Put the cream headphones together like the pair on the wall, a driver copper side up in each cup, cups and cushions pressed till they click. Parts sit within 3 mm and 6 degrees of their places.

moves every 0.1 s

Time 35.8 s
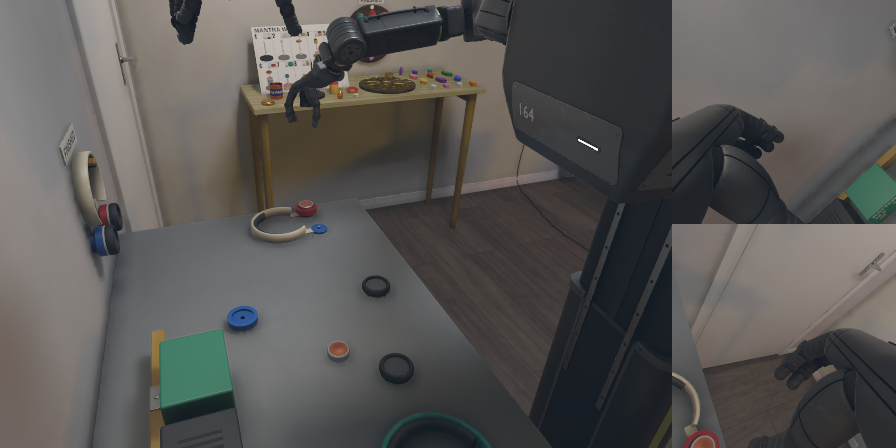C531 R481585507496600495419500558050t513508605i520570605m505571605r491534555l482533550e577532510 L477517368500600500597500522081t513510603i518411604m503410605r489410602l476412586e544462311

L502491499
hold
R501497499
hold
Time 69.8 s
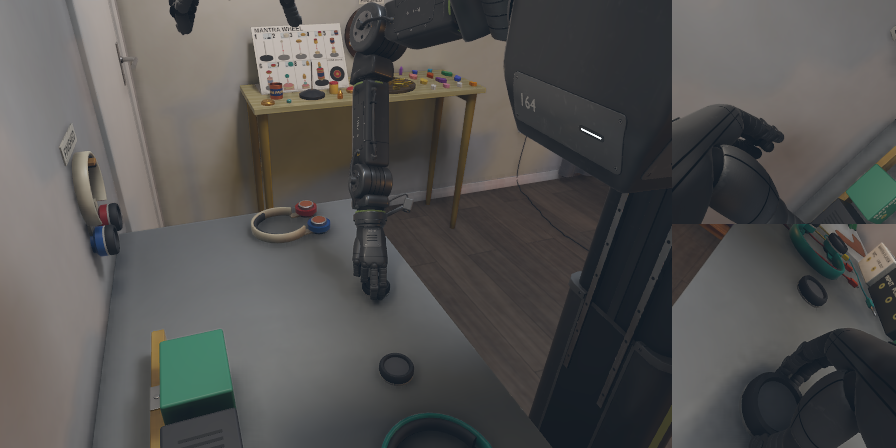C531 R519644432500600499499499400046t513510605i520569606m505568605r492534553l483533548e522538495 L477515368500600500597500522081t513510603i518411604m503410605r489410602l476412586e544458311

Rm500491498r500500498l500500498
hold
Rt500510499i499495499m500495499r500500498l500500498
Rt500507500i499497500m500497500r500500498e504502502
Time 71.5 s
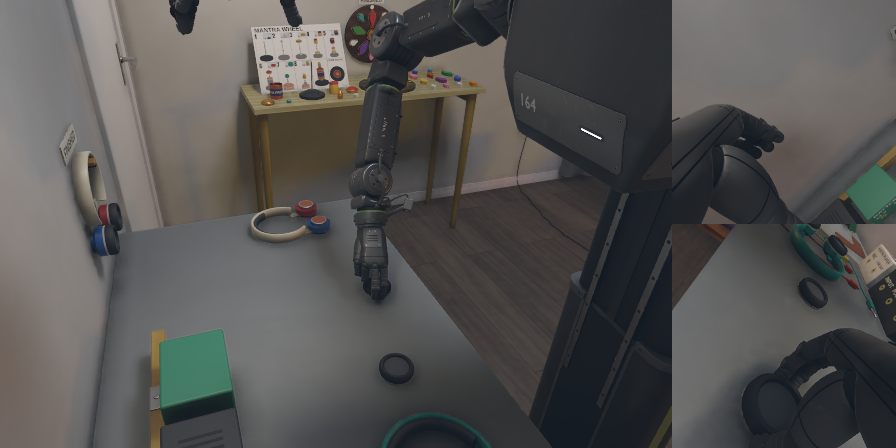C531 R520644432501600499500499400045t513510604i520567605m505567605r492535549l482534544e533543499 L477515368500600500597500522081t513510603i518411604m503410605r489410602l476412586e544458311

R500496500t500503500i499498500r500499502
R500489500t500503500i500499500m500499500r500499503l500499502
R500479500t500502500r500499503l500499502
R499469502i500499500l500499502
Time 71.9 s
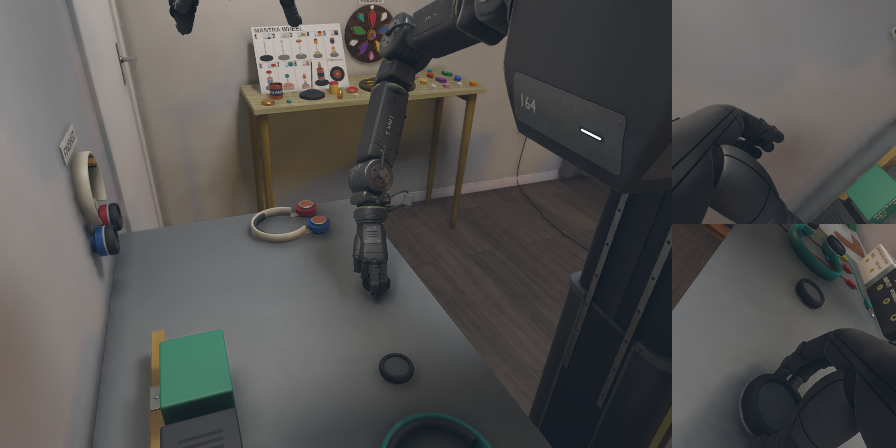C531 R519641432500600500499500400046t513509605i520568605m505567605r492534551l482533546e537543501 L477516368500600500597500522081t513510603i518411604m503410605r489410602l476412586e544459311

R494462511500502501500t501504500i500498500m500498500
R488459523500505500500t501507500i499497500m500497500
R482465537500507500500t501508499i499496500m500496499r500501499l501501499
R476477548499508500500r500501498l501501498
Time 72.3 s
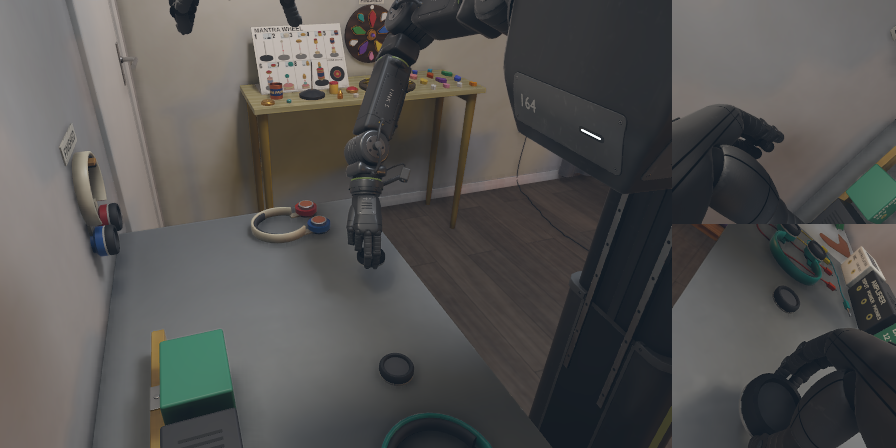C531 R516628439500600500495500400045t513509605i520568605m505567606r492534552l482533547e541531506 L477515368500600500597500522081t513510603i518411604m503410605r489410602l476412586e544459311

R472489555499509500500
R469496558499509500500t500505500i500497500m500497500l500500499
R468498559500509501500t500504500i500498500m500498500
R468499559500509501500t500503500r500500501l500500501
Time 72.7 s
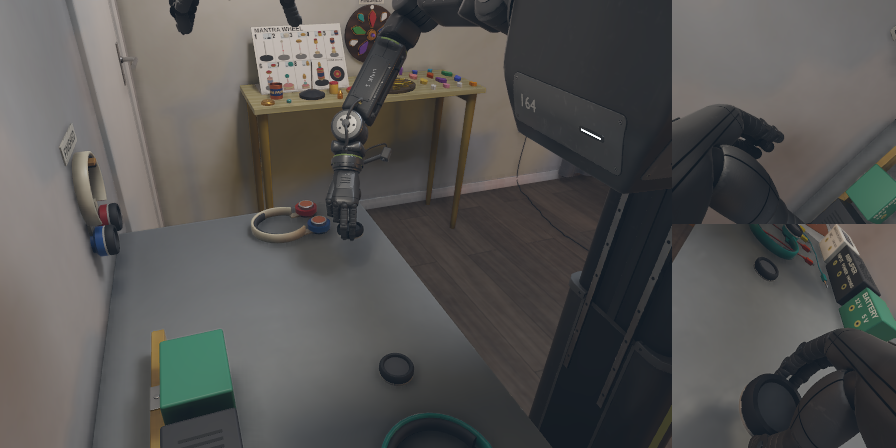C531 R506626458500600499485499401045t513509604i520567606m505567606r492535550l482534546e544524508 L477516368500600500597500522081t513510603i518411604m503410605r489410602l476412586e544459311

R470499558501510501500t500503500i500499500m500499500
R471499557501509500500r500499502l500499502
R474499551501509500500t500502500
R478499543500509500500m500499499r500499502
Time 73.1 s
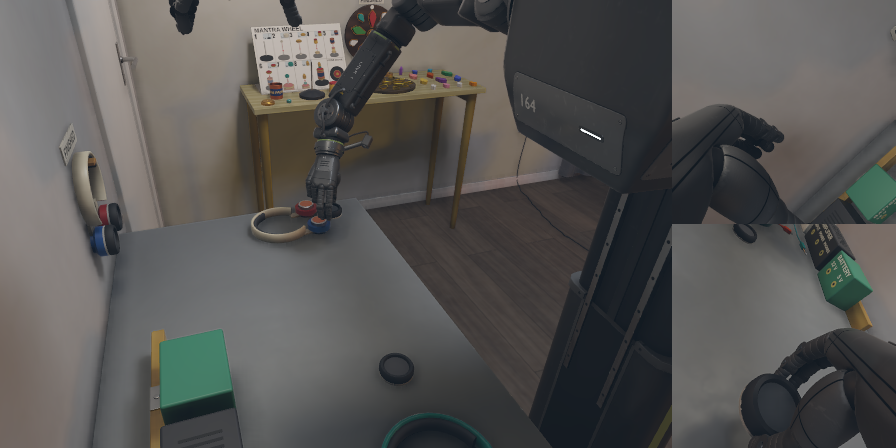C531 R495626478500600499474499403046t513509604i520568606m505567606r492534552l482533547e543524508 L477515368500600500597500522081t513510603i518411604m503410605r489410602l476412586e544459311

R484499533500509500500t500503500r500500501
R489499523501507501500t500505500m500498499
R494499514501505501500t500508500i500497500m500497500r500501499
Rt500510499i500495499m500495499r500500498l501501498
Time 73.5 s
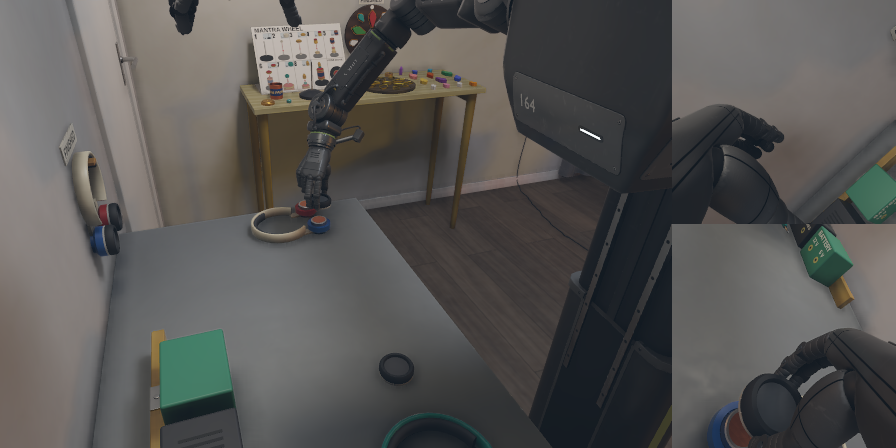C531 R490626487500600499466499406046t513509605i520568606m505567605r492534553l482533548e543526508 L477516368500600500597500522081t513510603i518411604m503410605r489410602l476412586e544459311

R500499502t500511499i500494499
Rt500510499r500500498
Rt500508500i499496500r500500498l500500498
Rt501505500i499498500m500497500r500501498l500501499
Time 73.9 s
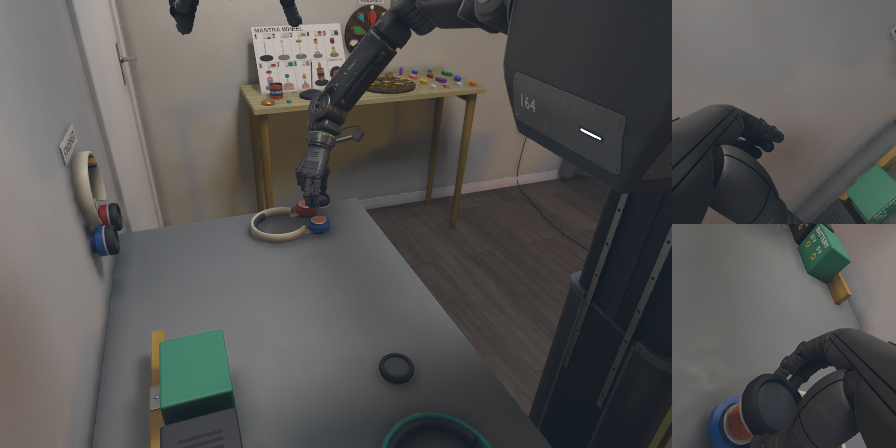C531 R490626488500600499465499406044t513510604i520567605m505567605r492534550l482534545e543526508 L477515368500600500597500522081t513510603i518411604m503410605r489410602l476412586e544459311

R501500499t501504500m500498500r500501499
R501504499t501503500i500499500m500499500r500500501l500500501
R501510499t500502500r500500502l500499502
R501516499r500499503l500499503
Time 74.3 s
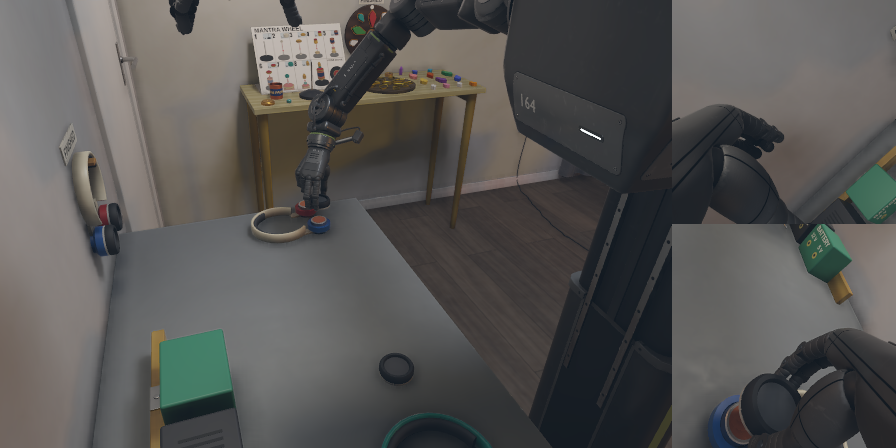C531 R490628488500600499465499406045t513509605i520568605m505567605r492534550l482534546e542527507 L477515368500600500597500522081t513510603i518411604m503410605r489410602l476412586e544459311

R501519499
R501519499t500506500i500497500m500497500
R501517499t500510499i500496499m500496499r500501499l500500499
R502514499t500513499i500494500m500494499r500500498l500500498
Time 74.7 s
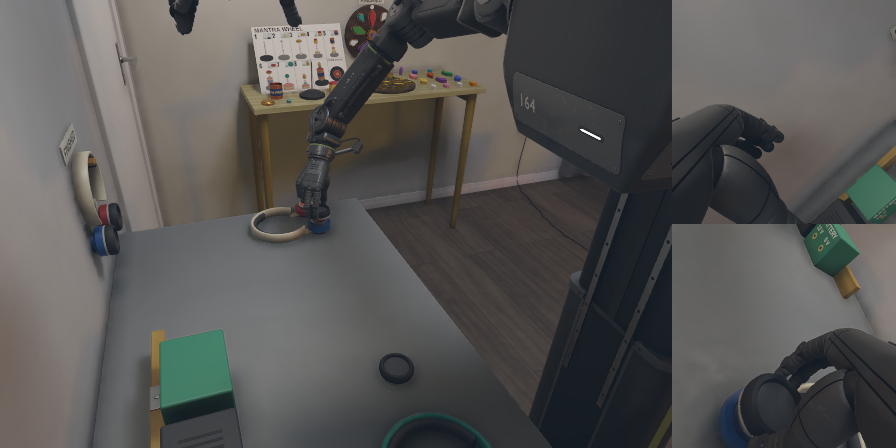C531 R489634488500600499465499406046t513509605i520567605m505567605r492534552l482533548e541533506 L477516368500600500597500522081t513510603i518411604m503410605r489410602l476412586e544459311

R502511499t500511499m500495499
R501508499t500510499i499495500r500500498l501501498
R501506499t500509499i499495499m500495499r500500498l501501498
R501504500t501509499i499496499m500496499
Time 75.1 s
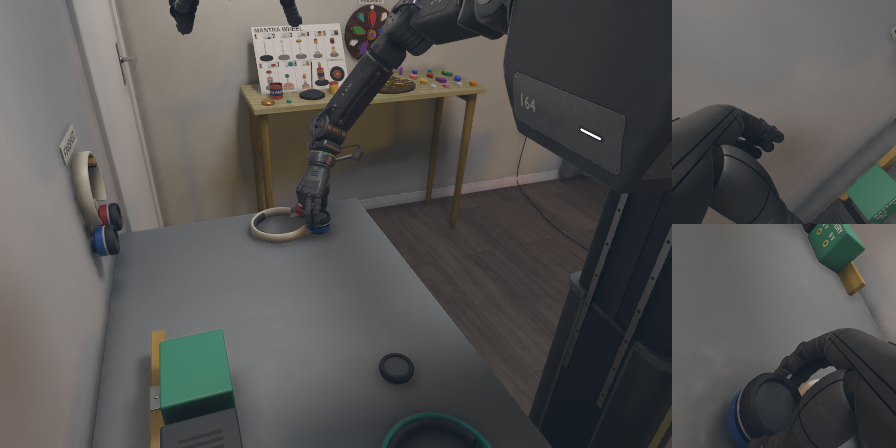C531 R490638488500600499465499406047t513508605i521568606m505568605r492534550l482534545e540536505 L477515368500600500597500522081t513510603i518411604m503410605r489410602l476412586e544459311

R501503499t501515498i499493499m500494498r499501499l500500499
Rt501519498i499492499m500492498r499501499
Ri499491499l500501499
Rr500501499
Rr500501499l500501499
hold
Rt502518498r500501499
Rt501509500i499496500m500496500
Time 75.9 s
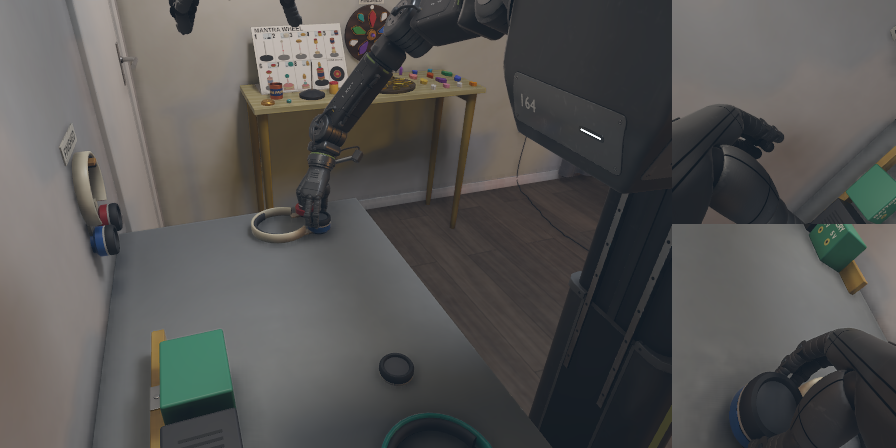C531 R490639488500600499465499406051t513506604i521569605m505569606r492536548l482535543e540536504 L477515368500600500597500522081t513510603i518411604m503410605r489410602l476412586e544459311

Rt499500500i500501500m500500501r500500501
Rt500499500m500501500r500499501
Rt500499500i500502500m500502500
Rt500498500i500502500m500502499
Rt500497500i500503500m500503500
Rt500497500i500503500m500503500
Rt500499500i500503500m500504500r500500502l501498502
Rt500501500r500499504l500499503
Rr500499503l500498504
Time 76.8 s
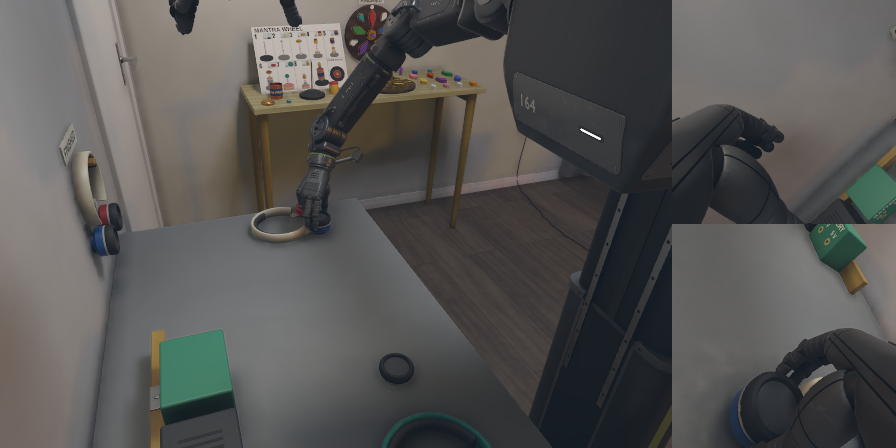C531 R490639488500600499465499406059t513503604i521574605m505574605r492535550l482534545e540537504 L477515368500600500597500522081t513510603i518411604m503410605r489410602l476412586e544459311

R501495500i499500500
R501490500r500500502l500500501
R501486500l500500501
R501485499l500500501
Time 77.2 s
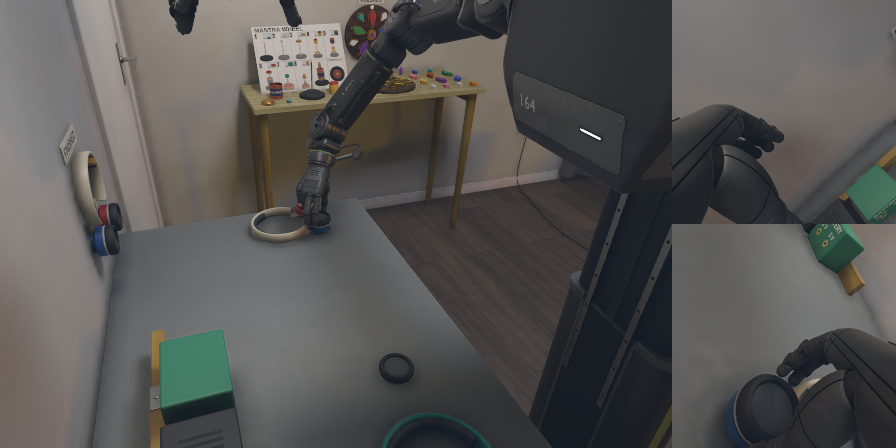C531 R489636488500600499465499406058t513504604i520574605m505575605r492534553l482534547e540534505 L477515368500600500597500522081t513510603i518411604m503410605r489410602l476412586e544459311

R502488499r500500502
R502493499l501500501
Rl501500501
Rr500500501l501500501
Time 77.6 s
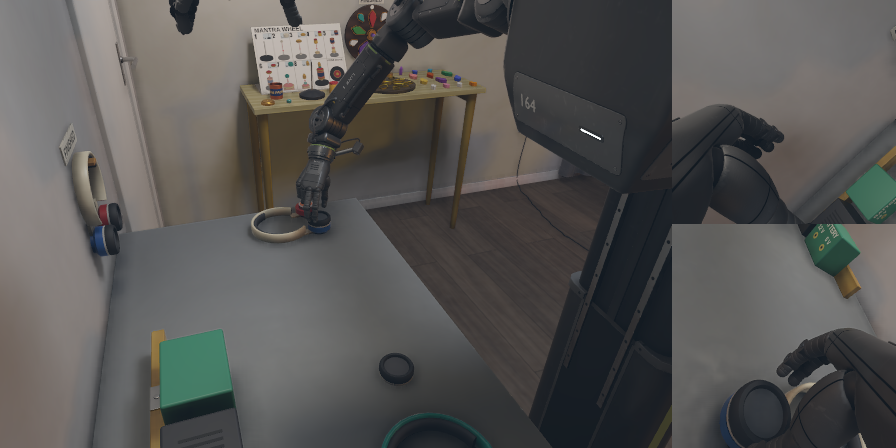C531 R490634488500600499465499406058t513504604i520574605m505575605r492534555l482533549e541532506 L477515368500600500597500522081t513510603i518411604m503410605r489410602l476412586e544459311

Rl500500501
Rl500500501
Rt500504500i500496500m500497500
Rt500510500i500491500m500491500
Rt500513500i500488500m500488500
Rt500502500i500499500m500499500
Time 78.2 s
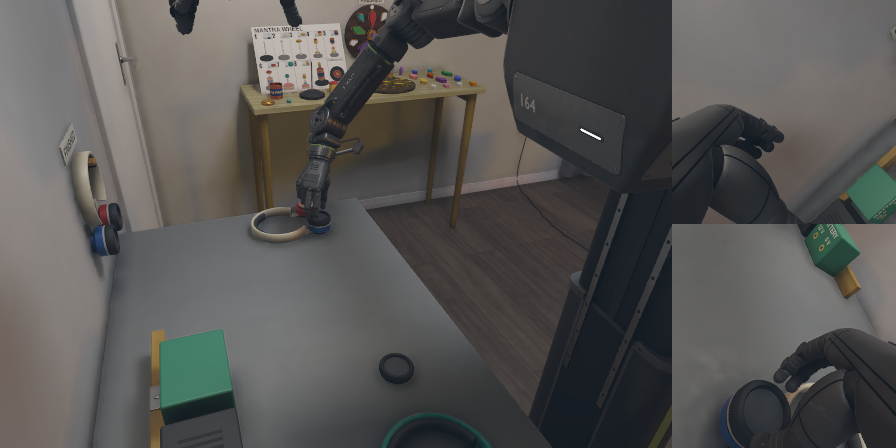C531 R490634488500600499465499406039t513513604i520565605m505566605r492534555l482533550e541532506 L477515368500600500597500522081t513510603i518411604m503410605r489410602l476412586e544459311

Rt500506500i500497500m500498500r500500499
Rt500501500i500497500m500497500r500499500
Rt500504500m500495500
Rt500499500i500499500m500498500
Rt500506499i500497499m500498499
R501502499t500502500i500499500m500498500
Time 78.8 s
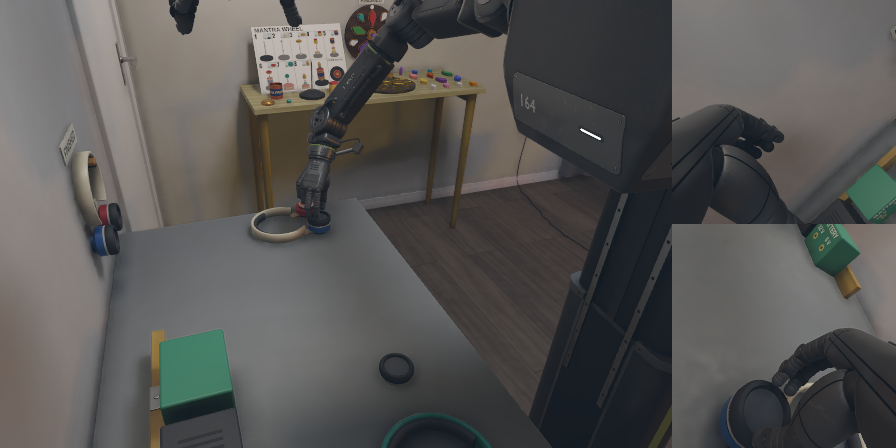C531 R490634488500600499465499406035t513515604i520562605m505563605r492533555l482533550e541532506 L477515368500600500597500522081t513510603i518411604m503410605r489410602l476412586e544459311

R501505499t500504500i500497500
R501507499t501508498i500495499m500495499r500501498l500500498
R501508500t500499500i500501500m500500501r500501500l500500501
R501510500m500501500r500500501l500500501
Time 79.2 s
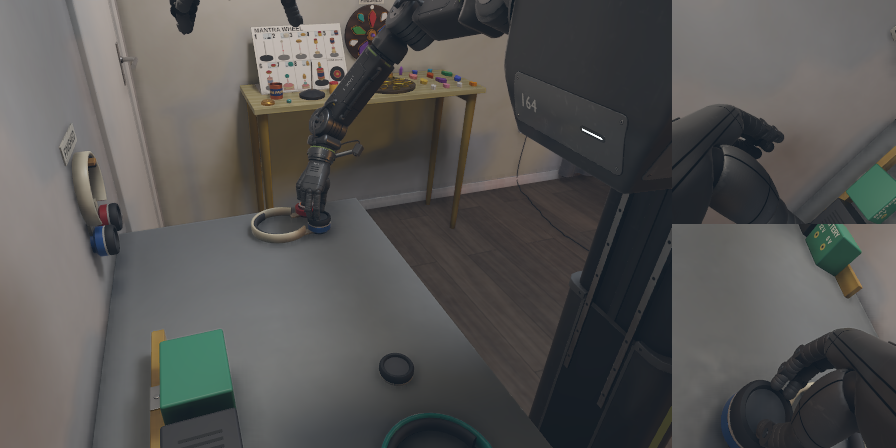C531 R490635488500600499465499406026t513521604i520559605m505560604r492534554l482533549e540534505 L478515368500600500597500522081t513510603i518411604m503410605r489410602l476412586e544459311

R501509501l500500501
R501510501i500505502m500503502
R501511501m500504502
R501512501t500496501i501506502
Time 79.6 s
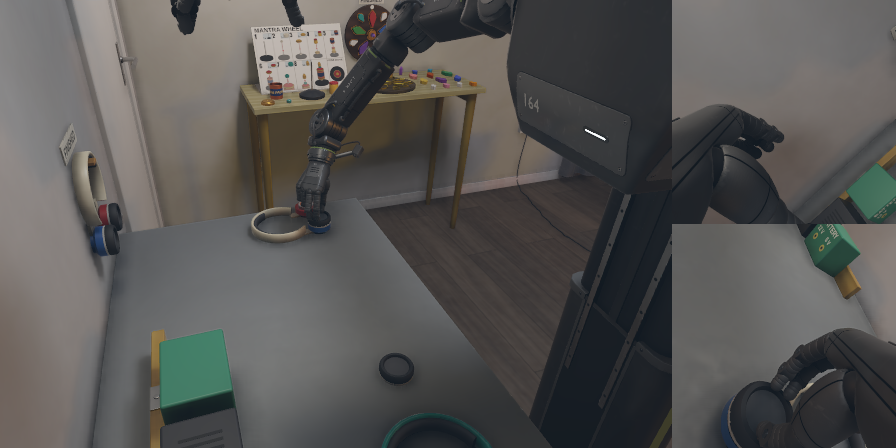C531 R490635488499600498465498406026t513520604i520558604m505559604r492534556l482533550e540535505 L478515367500600500597500522081t513510603i518411604m503410605r489410602l476412586e543459311

Rt499495501i501507502m500505502
Ri501508502m500506503
Rt499495501i501509503m500507503
Rt500494501i501510503
Ri501511503m501508503
Rt500493501i501512502m501509503
Rt500492501i501513502
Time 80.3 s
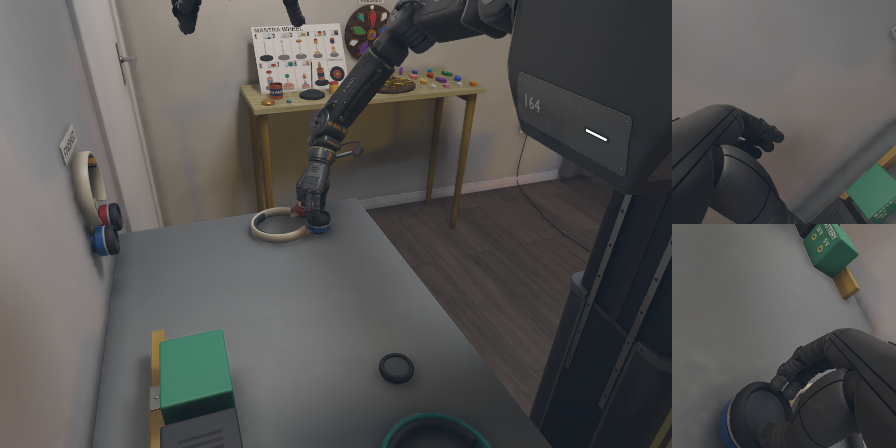C531 R489635488499600497465497406026t513520605i520557605m505559605r492534556l482533550e540535505 L478515367500600500597500522081t513510603i518411604m503410605r489410602l476412586e543459311

Ri501514502m501509503
R502513501t500491501i501515502m501510503
R502514501
Rt499490500i501516502m500510503
Rt499489500m500511503
Ri501517501
Rt500488500i501518501m501511503
R501515501t500487501m501511503
Ri501519501m501511503
Rt500486501
Rt500485501i501520501m501512503
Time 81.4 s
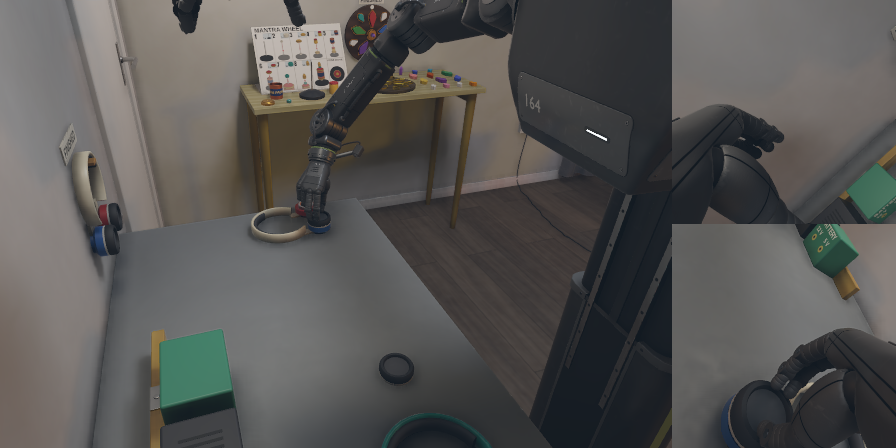C531 R490635488499600498465497406026t513521604i520559604m505560604r492534556l482533550e540535505 L478515367500600500597500522081t513510603i518411604m503410605r489410602l476412586e543459311

R501514500m501512504
Rt500484501i501521501
Rt500483501
Rt500482501i501517501m501513504
Rt500493501i499503499m500509504
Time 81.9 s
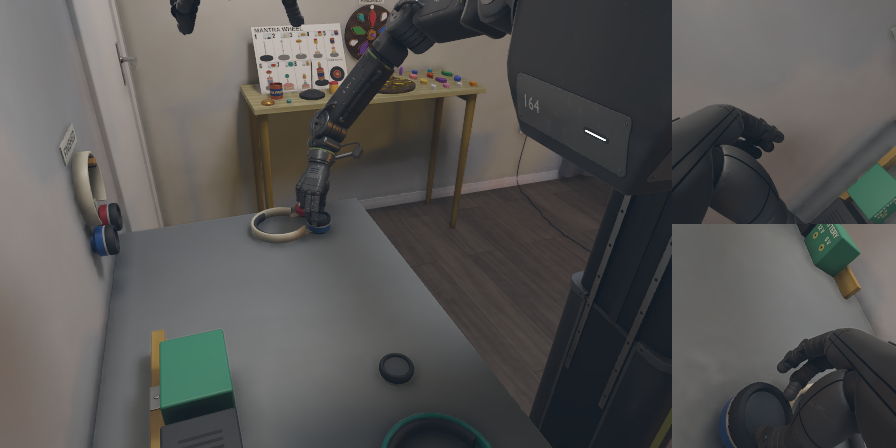C531 R489636487498600498465498406038t513517604i521578606m505557603r492534556l482533550e540535505 L478515367500600500597500523081t513510603i518411604m503410605r489410602l476412586e543459311

Rt500505500i499494500m500503503r500500499l501500499
Rt501513498i499490500m500499501r500500497l501500498
R500500502500500500500t501515497i499490500m500498501
R501497502500500499500m500497501l500500498
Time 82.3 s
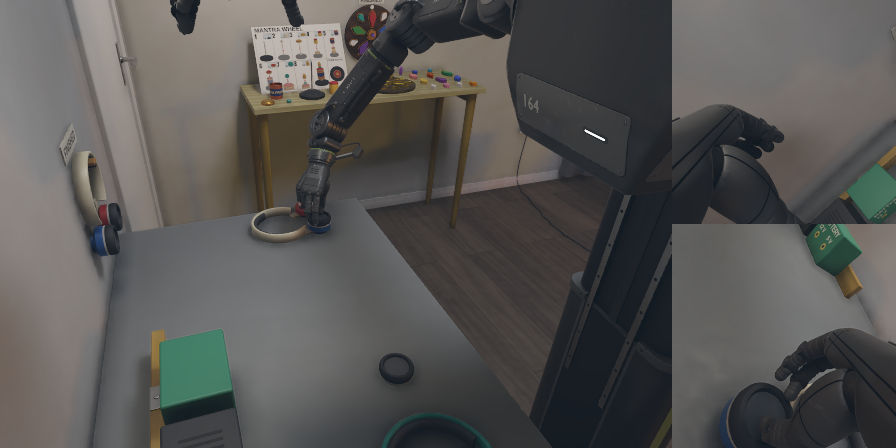C531 R489636487499600499465498406022t513527603i519569605m505556602r492533553l482533548e540535505 L478515367500600500597500522081t513510603i518411604m503410605r489410602l476412586e543459311

R502493503t501509498i500495500m500497502r500500498l500500498
R503487501t499488503i501493500m500506503r500500502l500500502
R504483499t499486503m500507503r500500502l500499502
Rm500506501r500500502
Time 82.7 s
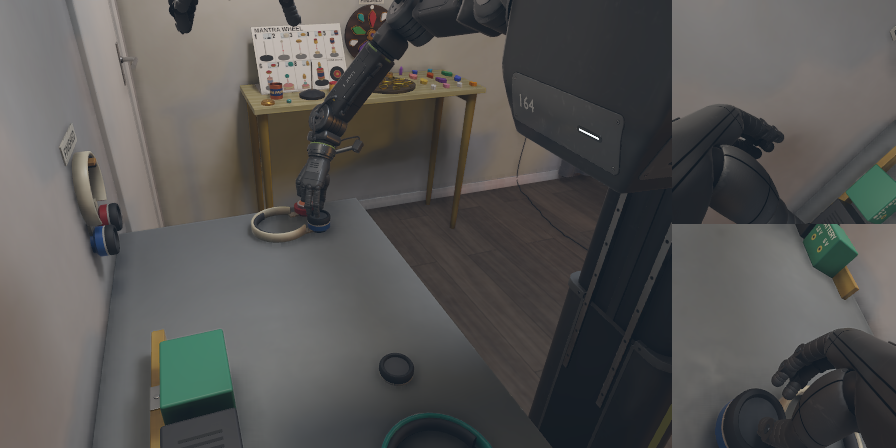C531 R490632488499600499465499406028t513521604i520562605m505561605r492533554l482533549e541531506 L477515368500600500597500522081t513510603i518411604m503410605r489410602l476412586e544459311

R502493499i500499500r500500501l500500501
hold
hold
hold
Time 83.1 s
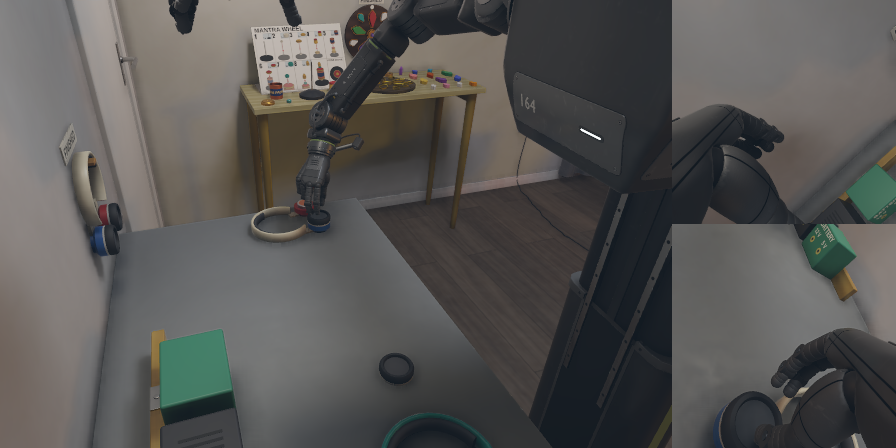C531 R490631488500600499465499406031t512518604i520561605m505562605r492533555l482533550e542530507 L477515368500600500597500522081t513510603i518411604m503410605r489410602l476412586e544459311

hold
hold
R502493497t500496500i500504500m500504500
R503489493500499500500t500490500i500510500m500509500
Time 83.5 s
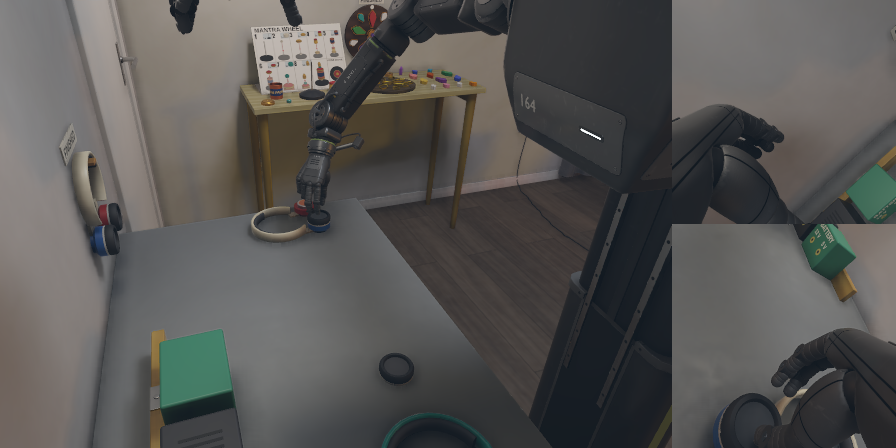C531 R490630488500600499465499406035t512516605i520563605m505563605r492533555l482533550e542529507 L477515368500600500597500522081t513510603i518411604m503410605r489410602l476412586e544459311

R506486484500498500500t500485500i500515500m500514500
R510488472t500485500i500514500m500514500
R514491458500498500500m500510500
R517494447500498500500i500504500
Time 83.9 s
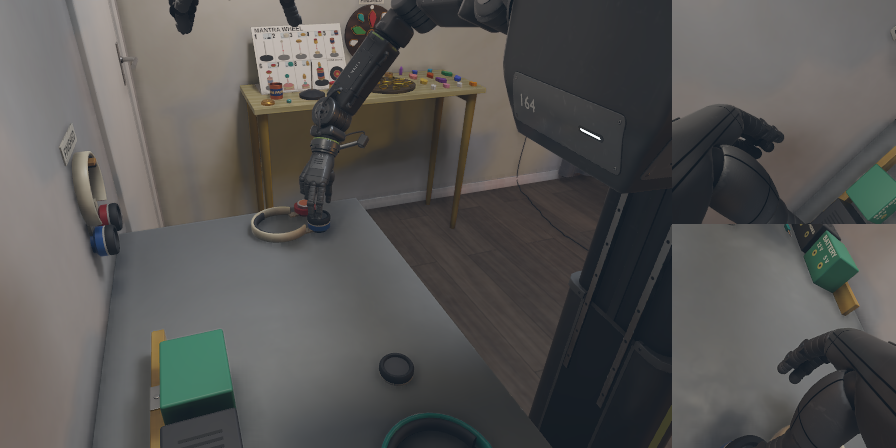C531 R493626478500600499467499406065t512500605i520578606m505578605r492533555l482533550e543525508 L477515368500600500597500522081t513510603i518411604m503410605r489410602l476412586e544459311

R520497440500497500500
R520498437
R520498437499497500500
R520498436
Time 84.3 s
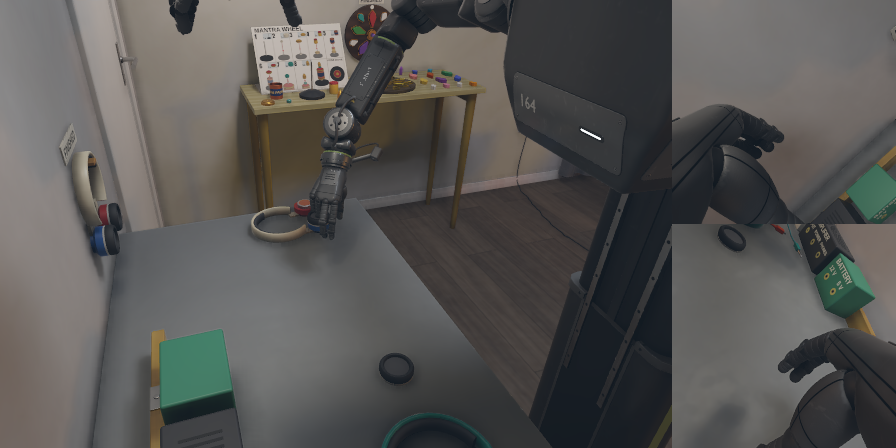C531 R500626457500600500470500405067t512499605i520579606m505579605r492533555l482533550e543525508 L477515368500600500597500522081t513510603i518411604m503410605r489410602l476412586e544459311

R521498436499497500500
R521498436
R520498435499497501500
R520498435
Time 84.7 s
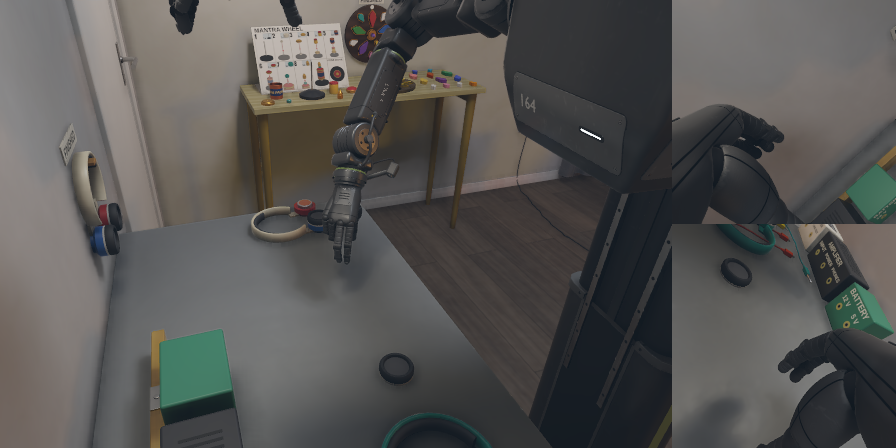C531 R506626436500600499473499404067t512499605i520579606m505579605r492533555l482533550e540531506 L477515368500600500597500522081t513510603i518411604m503410605r489410602l476412586e544459311

R521499435500497501500
R521499435e505553484
R520499436500498501500e517565479
R520499438e526571473
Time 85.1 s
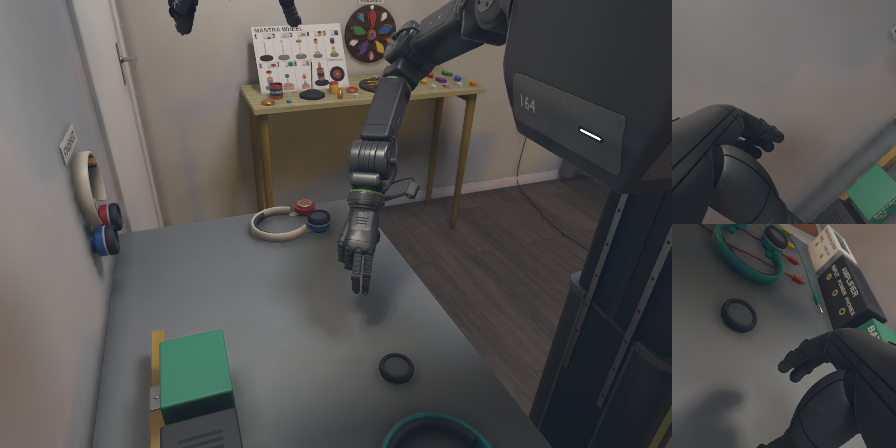C531 R513626416500600499476499403067t512499605i520579606m505579605r492533555l482533550e540548500 L477516368500600500597500522081t513510603i518411604m503410605r489410602l476412586e544459311

R520498439500499500500e525569465
R520499439500498500500e525567457
R519501439e529564449
R519504442500498501500e533559444
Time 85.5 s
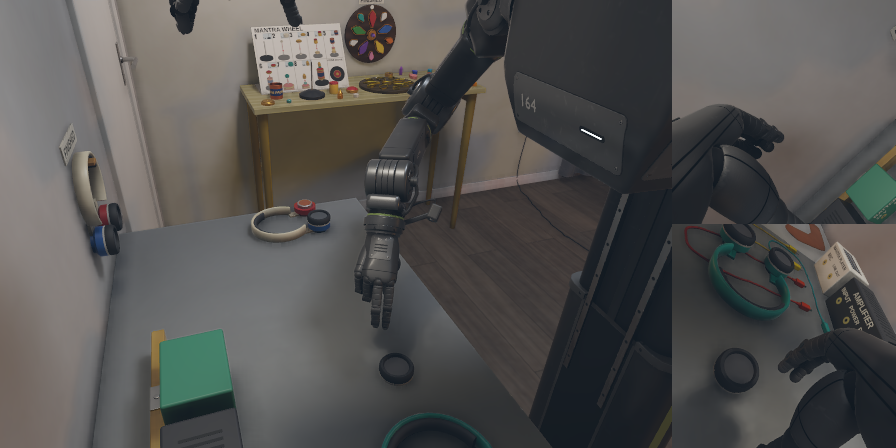C531 R520626393500600499479499402067t512499605i520579606m505579605r492533555l482533550e549571487 L477515368500600500597500522081t513510603i518411604m503410605r489410602l476412586e544459311

R517509451500498501500e535548446
R514513462500498500500e533536453
R509515476500498500500e525523466
R505514487500498500500e517513479
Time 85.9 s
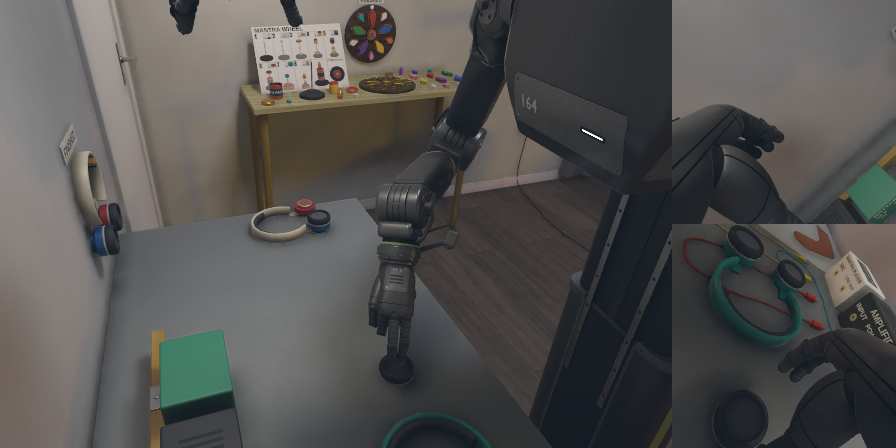C531 R524630380500600499481499402067t512499605i520579606m505579605r492533555l482533550e560585470 L478515368500600500597500522081t513510603i518411604m503410605r489410602l476412586e544459311

R502510495
hold
hold
hold
hold
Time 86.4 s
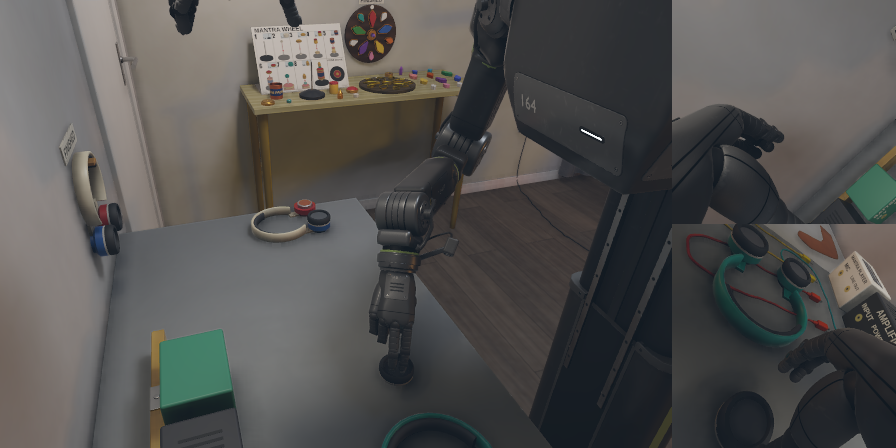C531 R524632380500600499482499402067t512499605i520579606m505579605r492533555l482533550e562586468 L477516368500600500597500522081t513510603i518411604m503410605r489410602l476412586e543459311

R501503500t500502500i500499500
R501508500t500505500i500498500m500497500r500501500e507502495
R500515500t500502500i500499500m500498500e512504491
R500520500t500502500
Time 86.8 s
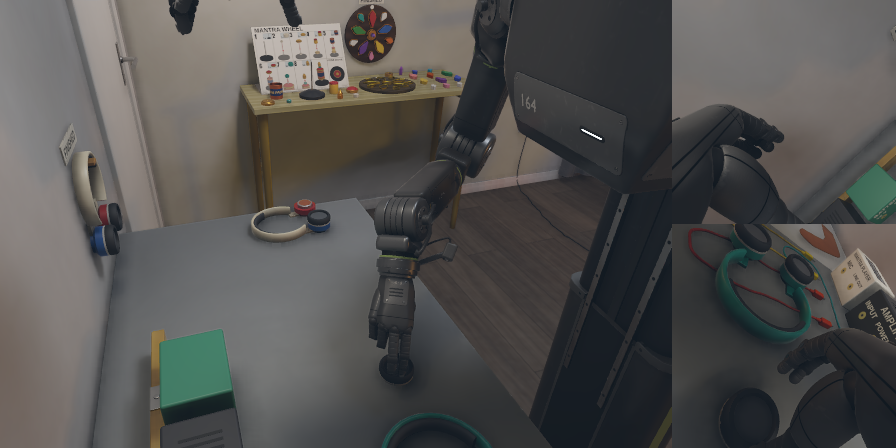C531 R524635380500600499482499402063t512502605i520578606m505578605r492534555l482533550e564587467 L477515368500600500597500522081t513510603i518411604m503410605r489410602l476412586e544459311

R500523500t500508500i500496500m500495500r500500499l500500499
R500522499t500501500i500501500m500499500r500500501l500500501
R501518499t500506500i500497500m500496500r499500500l500500499
R501513500t500497500i500499500m500501500r500500501l500500501
